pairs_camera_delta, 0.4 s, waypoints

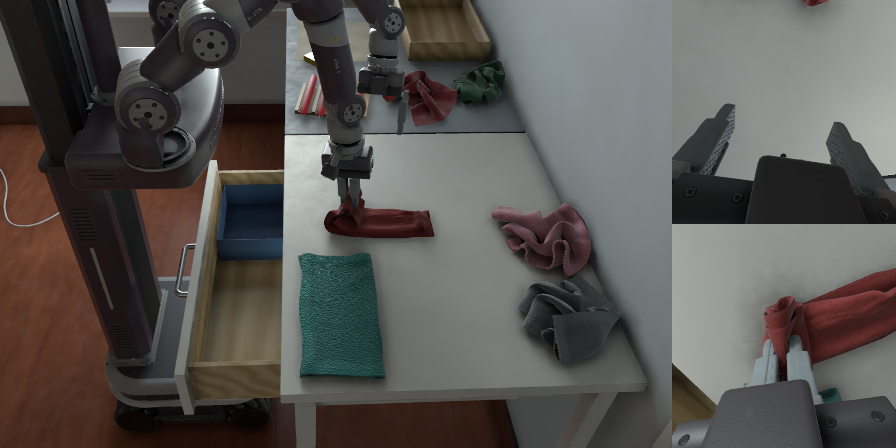R 29 -51 1285, 6 75 65, 98 9 -19, 12. L 92 -219 1388, -7 92 38, -98 -14 15, 94. Base. Camera 1015, 2 -74 -67

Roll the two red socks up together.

R: position x=-44 y=-18 z=+9 rotation rx=+3.7 ry=-5.7 rz=+13.2 grip=-5 | L: position x=+0 y=+0 z=+0 grip=-1 | base forward=+0 left=+0 turn_left=+0.0
